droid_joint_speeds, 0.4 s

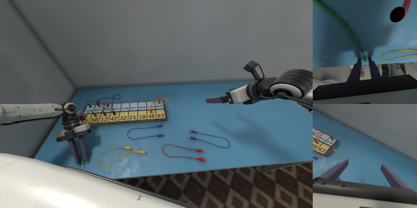R joints 80 56 -81 109 -119 58 -158, 594 -201 227, 61 24 -76, 54 -82 18, 128. L joints 68 77 -111 88 -64 84 -148, 194 411 19, -60 -37 -71, 53 -85 0, 27. Torso joints 372. Base. Head 14 48. Camera 146 19 589, 65 16 -74, 24 -97 0

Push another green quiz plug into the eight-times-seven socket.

[0.00, 0.00, 0.00, 0.00, 0.00, 0.00, 0.00, 0.00, 0.00, -0.01, 0.00, -0.01, 0.00, 0.00, -0.01, 1.00, 0.000, 0.000, 0.000, 0.000, 0.00, 0.00]
